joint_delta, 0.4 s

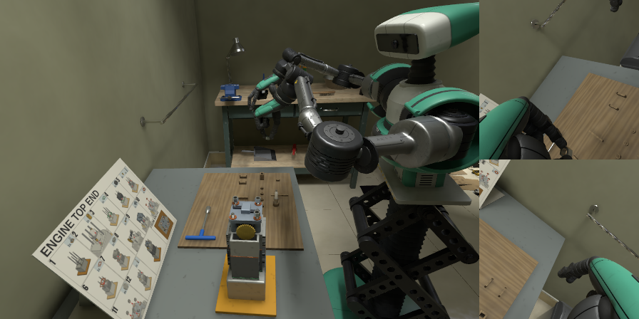R joints 92 68 -67 113 76 -78 35, 507 -245 320, 0 1 -100, 98 17 1, 96, tips 15 -13 123, 23 104 125, 6 106 125, -10 40 66, -22 39 59. L joints 95 35 -74 115 65 -88 62, 463 15 299, -1 0 -100, -96 27 1, 2, tips 15 -34 124, 16 -57 126, 7 -45 64, -10 -43 57, -22 -42 52. Torso joints 279. Base. Camera 355 891 646, 21 -87 -44, -98 -21 -4

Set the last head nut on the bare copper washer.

R499500499500499500500500t500500500i500501500r500500500l501500499 L465675540547546541391498t501493498i501506498m500500500r500500500l500500500 T501 B500500500
